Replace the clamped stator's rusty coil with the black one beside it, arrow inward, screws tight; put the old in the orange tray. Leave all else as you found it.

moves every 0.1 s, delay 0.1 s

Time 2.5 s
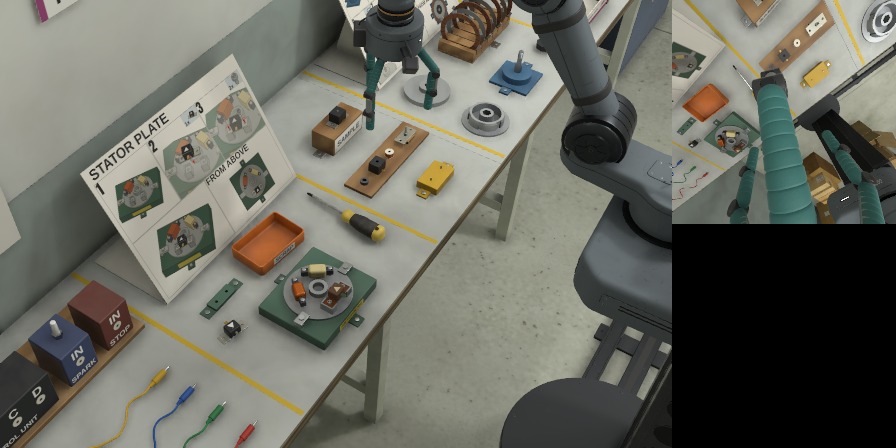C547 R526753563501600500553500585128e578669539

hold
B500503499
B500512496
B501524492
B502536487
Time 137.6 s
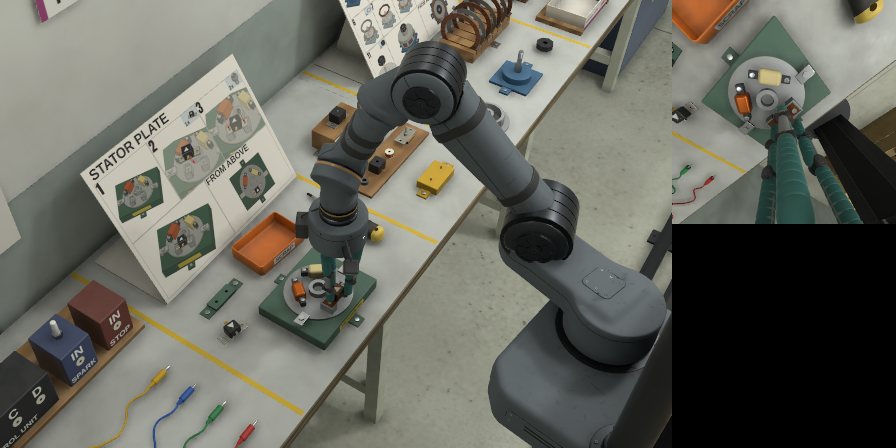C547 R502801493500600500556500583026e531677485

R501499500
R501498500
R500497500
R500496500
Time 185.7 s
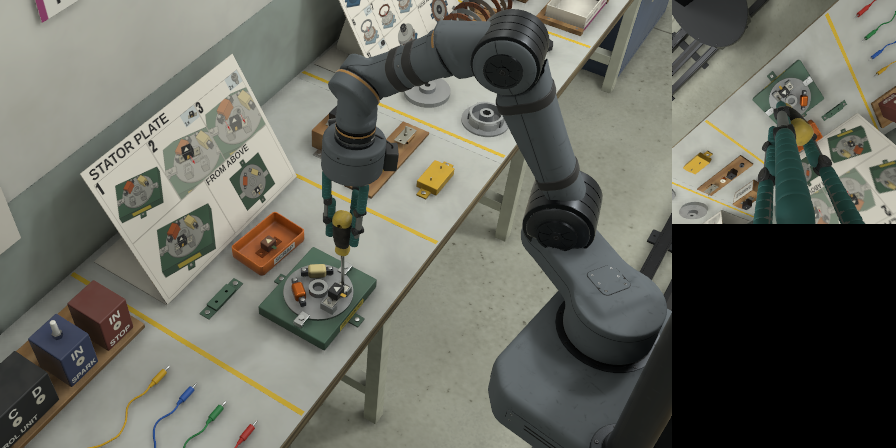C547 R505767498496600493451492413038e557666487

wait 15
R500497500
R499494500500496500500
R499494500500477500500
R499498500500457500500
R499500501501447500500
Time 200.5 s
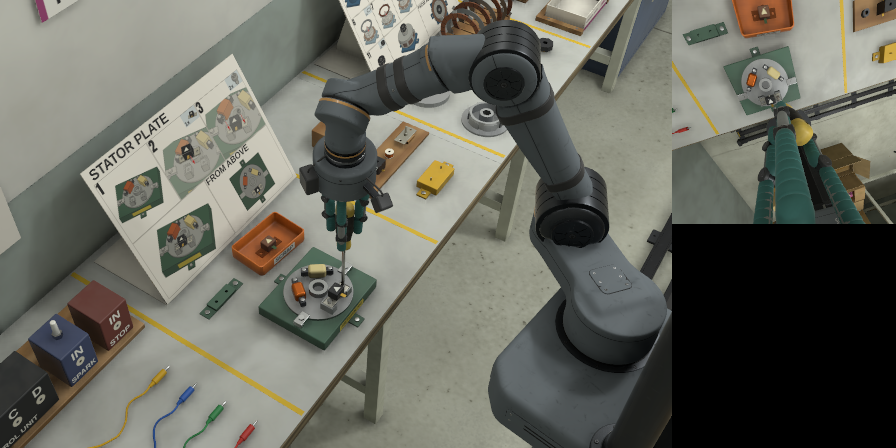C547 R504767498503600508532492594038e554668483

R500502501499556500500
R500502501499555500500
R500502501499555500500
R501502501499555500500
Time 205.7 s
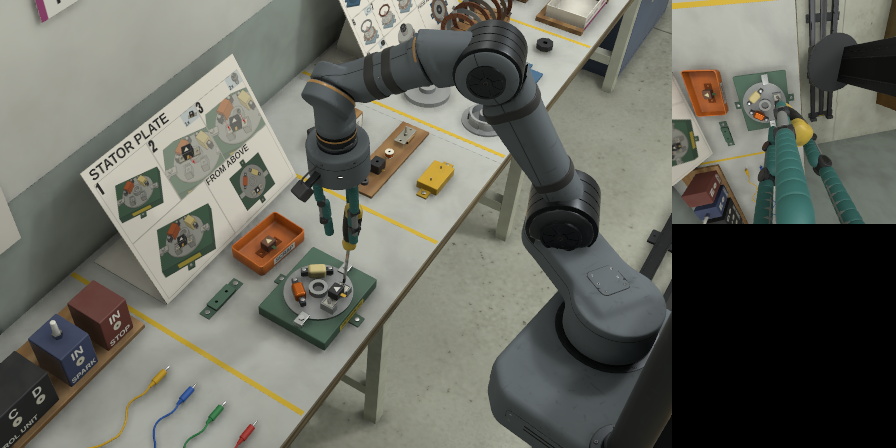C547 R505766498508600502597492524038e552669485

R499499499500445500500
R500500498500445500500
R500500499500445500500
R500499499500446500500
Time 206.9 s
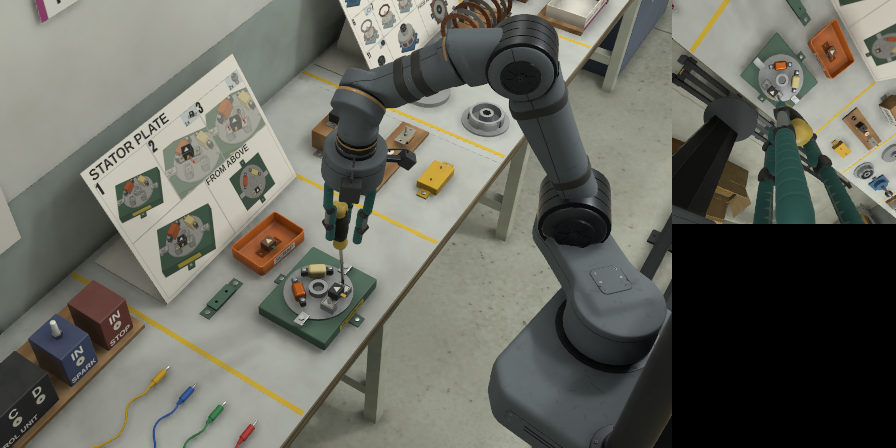C547 R505766497493600503409492541038e562666485

R501506500500493500500e501504504
R500505499499521500500
R499502499499543500500
R499501499499553500500
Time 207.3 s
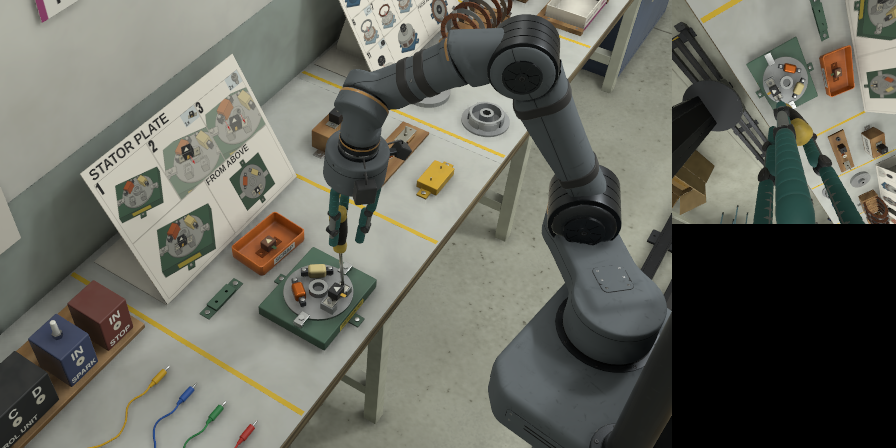C547 R505767497492600504411492545038e562667485

R499501499499555499500
R499501500499555500500
R499501501499555500500
R499502501499555500500
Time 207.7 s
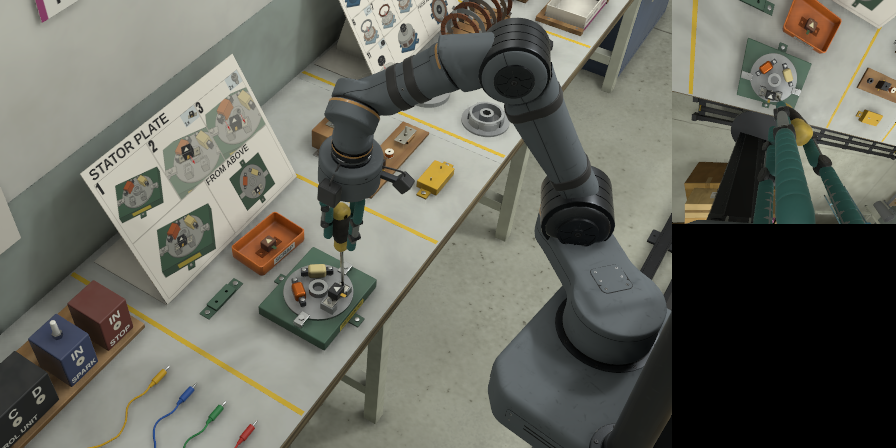C547 R505767497498600508472491596038e557667483

R499502501499555500500
R500502501499555500500
R500502501499555500500
R501502501499555500500
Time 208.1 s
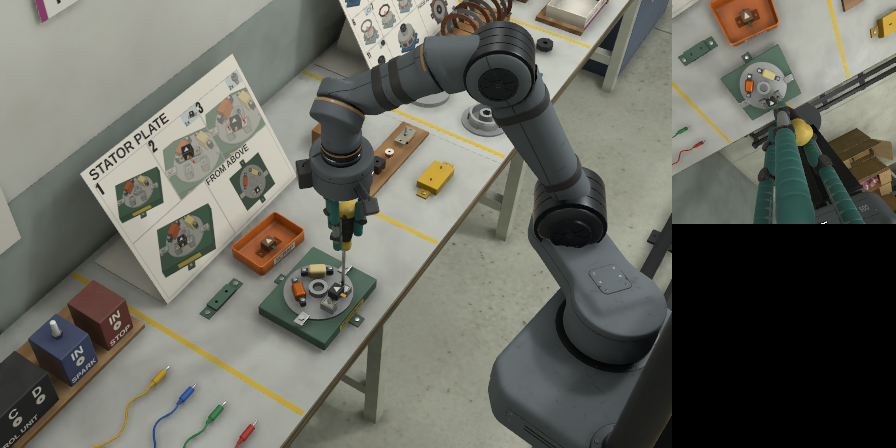C547 R504767498505600507551492585038e552669484

R501502501499555500500
R501502501499555500500e497506507
R501502501499555500500
R501502501499555500500
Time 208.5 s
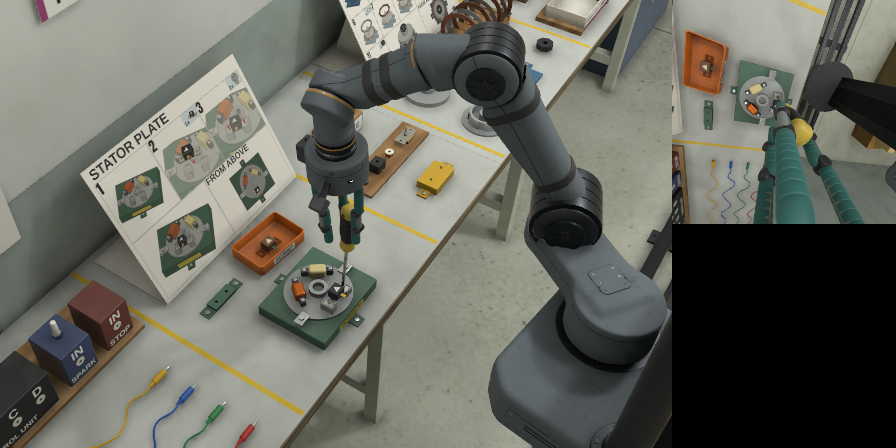C547 R504767498508600502597492521038e551671486

R501502501499556500500
R501502501499556500500
R502502501499555500500
R501502500500555500500
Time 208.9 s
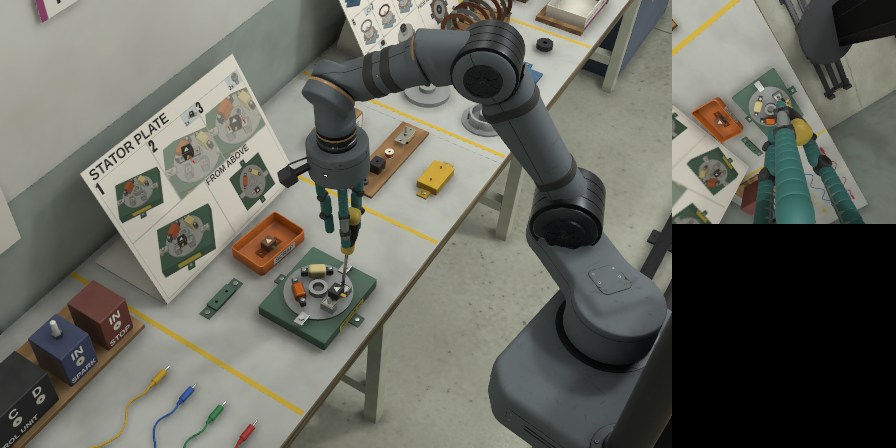C547 R505767499507600495581492442038e552670488

R501502500500555500500
R501502500499555500500
R501502500499555500500
R500502500499555500500
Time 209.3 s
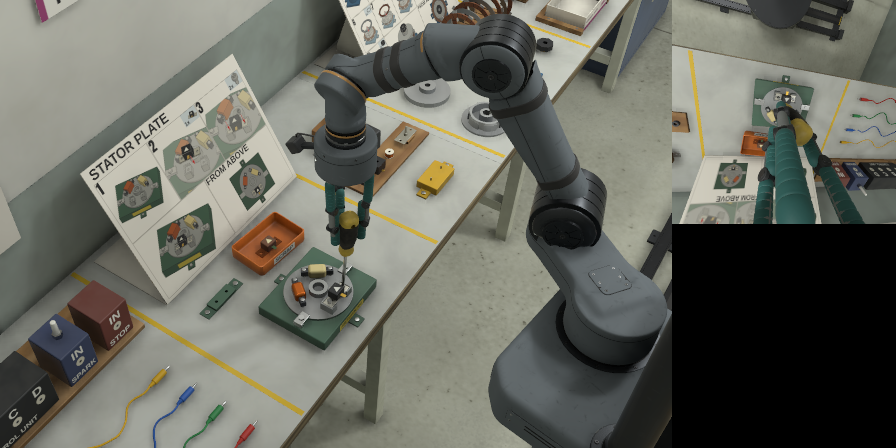C547 R505767499500600492512492401038e556668488

R500501500500551499500e508497498
R499501500500532499500
hold
hold
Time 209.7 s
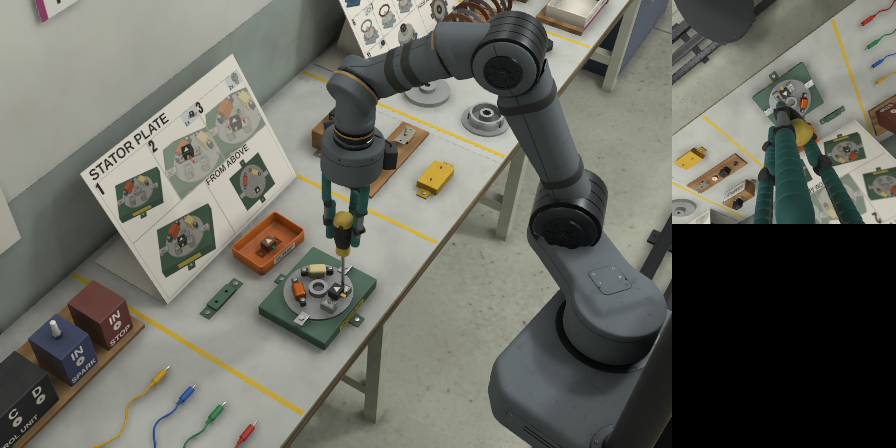C547 R505768498497600493455492411038e558667488

R500501500500500500500
hold
hold
hold
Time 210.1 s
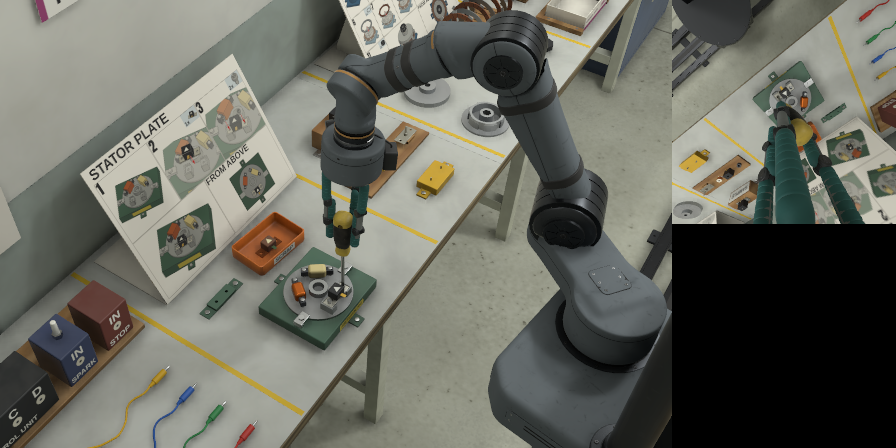C547 R506768498496600492455492411038e558667488

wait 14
R501497499
R501494498500496500500
R501494499500477500500
R500497501501456500500
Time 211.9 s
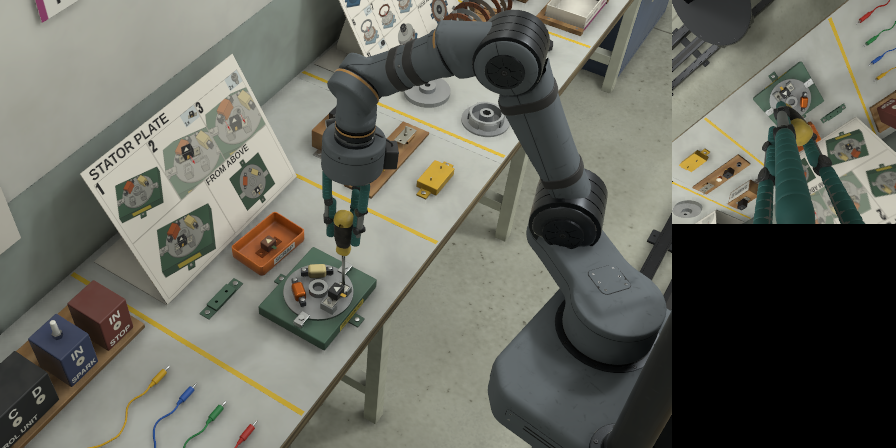C547 R506766498497600492460492409038e558667487

R500500502501447500500
R499501501500445500500
R499500501500445500500
R499500501500445500500
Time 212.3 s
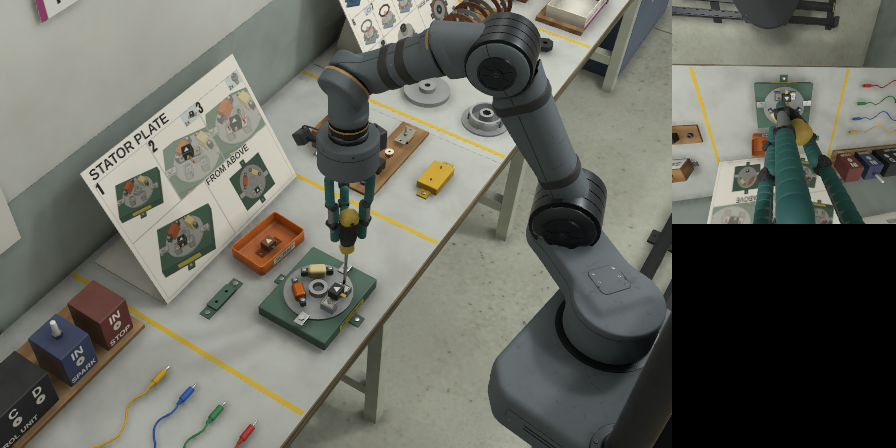C547 R506766498503600492537491407038e554669488

R498500500500445500500
R498500500501445500500
R499500499501445500500
R499500499500445501500
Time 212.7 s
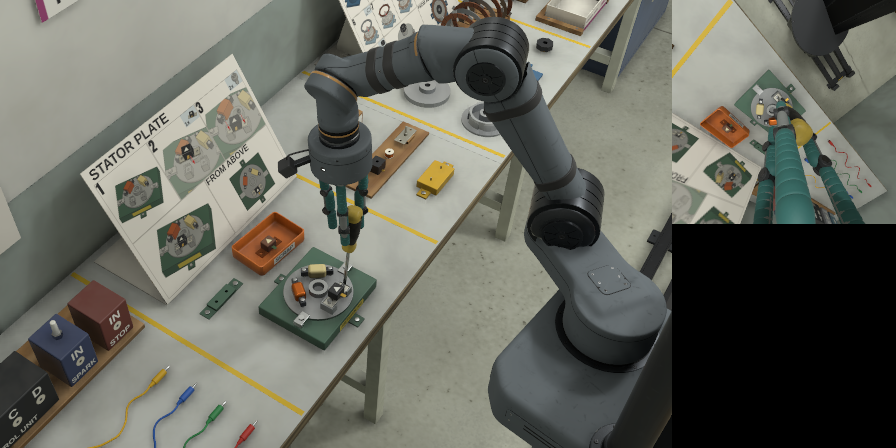C547 R505766499508600497593492464038e551669486

R499500500500445500500
R499500500500445500500
R499500499500445500500
R499499498500446500500
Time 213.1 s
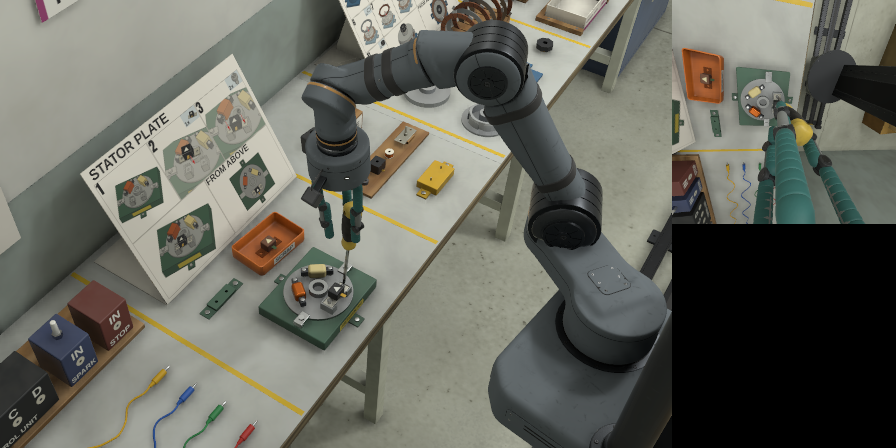C547 R504766499507600503589492545038e552669484

R500499498501446500500
R500499499501445500500
R500500499500445500500e511500501
R500500498500445499500
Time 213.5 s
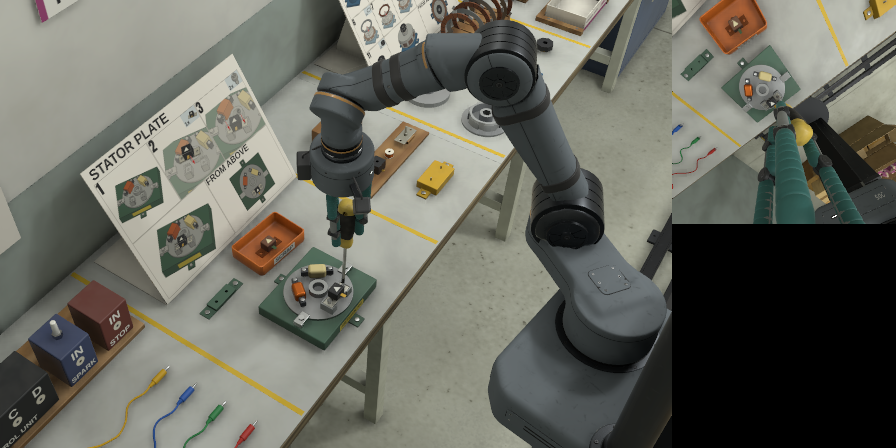C547 R504766498502600508528492596038e556668483

R501499499500445500500
R501499499500446500500
R501500499500446500500
R502500499501445500500
